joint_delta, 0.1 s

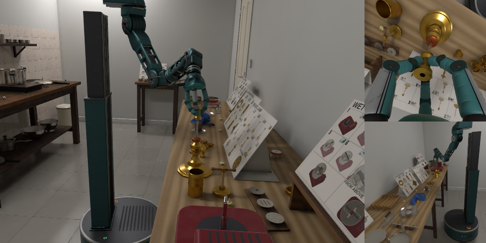R joints 52 34 90 -30 -85 -133, 376 -465 274, 13 -15 -98, 24 96 -12, 14, tips 0 -14 152, 13 7 152, -15 8 152. Torso joints 803. Base. Camera 194 -1569 535, 10 96 -26, 99 -10 4

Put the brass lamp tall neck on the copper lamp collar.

R499490485498521513499t498525486i476491485m531476472 B500500500
